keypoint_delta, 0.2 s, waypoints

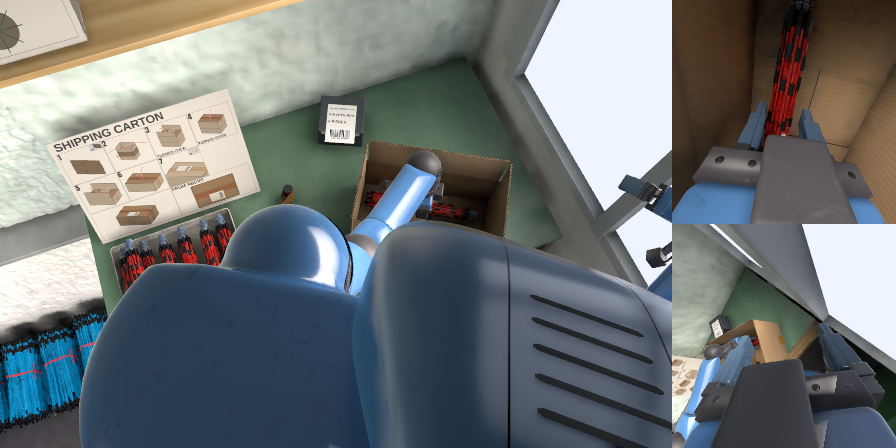R 566 970 438, -5 78 63, 88 33 -34, 94. L 219 1361 592, 13 99 4, -18 7 -98, 47. Base. Camera 1416, 0 93 37, 100 0 0

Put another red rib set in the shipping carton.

R500499499499500500499501500 L498406486500500498500501498 B500500500
